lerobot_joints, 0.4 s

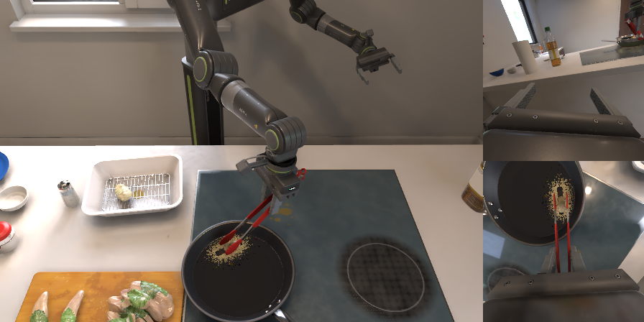R joints 57 30 34 16 -95 -87, 669 -458 126, -3 -11 -99, -96 28 0, 26. L joints -2 28 83 -58 40 -116, 543 305 77, 81 -59 -7, -58 -76 -30, 110. Torso joints 875. Camera 1017 -910 844, -49 50 -71, 71 70 0
{"right_j1.pos": 56.9, "right_j2.pos": 30.0, "right_j3.pos": 34.0, "right_j4.pos": 15.9, "right_j5.pos": -95.0, "right_j6.pos": -86.7, "right_grip.pos": 23, "left_j1.pos": -2.0, "left_j2.pos": 27.9, "left_j3.pos": 83.1, "left_j4.pos": -58.2, "left_j5.pos": 39.7, "left_j6.pos": -115.5, "left_grip.pos": 100, "t1.pos": 874.8}

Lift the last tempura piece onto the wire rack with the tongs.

{"right_j1.pos": 58.2, "right_j2.pos": 28.5, "right_j3.pos": 37.3, "right_j4.pos": 10.2, "right_j5.pos": -99.7, "right_j6.pos": -85.3, "right_grip.pos": 21, "left_j1.pos": -2.0, "left_j2.pos": 27.9, "left_j3.pos": 83.1, "left_j4.pos": -58.2, "left_j5.pos": 39.7, "left_j6.pos": -115.5, "left_grip.pos": 100, "t1.pos": 874.8}
